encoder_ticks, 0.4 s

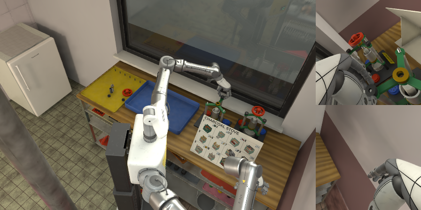R joints 82 66 -41 116 -103 101 -117, 532 -176 1255, 0 0 -100, 100 0 0, 104, tips 9 -10 133, 25 112 135, 6 113 135, -11 113 131. L joints -4 98 -4 96 115 -48 -31, 518 631 1038, 0 1 -100, -89 45 0, 22, tips 16 -32 133, 25 -71 135, 7 -70 134, -11 -43 69. Torso joints 773. Base. Camera 160 -739 2407, -6 67 -74, 100 8 -1
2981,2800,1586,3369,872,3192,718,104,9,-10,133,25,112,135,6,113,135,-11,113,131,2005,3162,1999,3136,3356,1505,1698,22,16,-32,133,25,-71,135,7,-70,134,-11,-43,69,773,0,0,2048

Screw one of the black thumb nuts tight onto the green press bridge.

2980,2801,1587,3369,872,3191,717,104,9,-10,133,25,112,135,7,113,135,-11,113,131,2346,2962,1927,2871,3363,964,1156,6,16,-41,132,25,-65,133,6,-65,132,-11,-43,65,773,0,0,2048
